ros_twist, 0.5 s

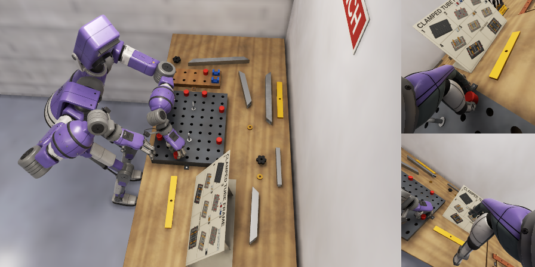R 346 -382 367, 0 0 -100, 100 0 0, 96, tips 15 -12 123, 21 106 124, 4 106 125, -13 107 122. L 449 -203 67, 0 0 -100, -86 51 0, 25, tips 15 -25 124, 24 -65 126, 7 -65 126, -10 -43 55. Base. Camera 683 -1081 1529, -7 56 -82, 100 9 -2

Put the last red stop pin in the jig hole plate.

right_twist: {linear: {x: 0.000, y: 0.000, z: 0.000}, angular: {x: 0.00, y: 0.00, z: 0.00}}
right_gripper: {position: 0.096}
right_thumb: {thumb_x: 0.000, thumb_y: 0.000, thumb_z: 0.000}
right_index: {index_x: 0.000, index_y: 0.000, index_z: 0.000}
right_middle: {middle_x: 0.000, middle_y: 0.000, middle_z: 0.000}
right_ring: {ring_x: 0.000, ring_y: 0.000, ring_z: 0.000}
left_twist: {linear: {x: 0.017, y: 0.103, z: 0.122}, angular: {x: 0.00, y: 0.00, z: 0.00}}
left_gripper: {position: 0.050}
left_thumb: {thumb_x: 0.000, thumb_y: 0.021, thumb_z: 0.000}
left_index: {index_x: 0.000, index_y: -0.028, index_z: -0.002}
left_middle: {middle_x: 0.000, middle_y: -0.029, middle_z: -0.002}
left_ring: {ring_x: 0.002, ring_y: 0.006, ring_z: 0.013}
cmd_vel: {linear: {x: 0.000, y: 0.000}, angular: {z: 0.000}}
